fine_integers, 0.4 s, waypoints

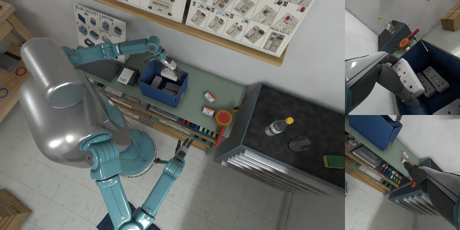R 298 -369 1051, -8 -4 -100, 90 42 -9, 30, tips 56 104 74, 27 144 97, 4 153 102. L 526 90 1056, 0 0 -100, -54 84 0, 96, tips 14 19 120, 22 -112 121, 4 -109 123. Base. Camera 201 -465 2072, 17 29 -94, 84 -54 -1
29819,-36885,105130,-16676,-26056,1169,2959,5560,10385,7435,2710,14357,9660,450,15330,10209,52564,8998,105550,8781,-30125,63,9600,1428,1939,12019,2177,-11240,12115,435,-10874,12350,0,0,0

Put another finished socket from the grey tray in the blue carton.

29826,-36888,105129,-16674,-26056,1164,2964,5584,10434,7467,2708,14360,9655,449,15344,10167,53118,8265,96366,8898,-30153,15,9600,1421,659,12414,2115,-10316,12460,434,-10936,12297,4,-10,1
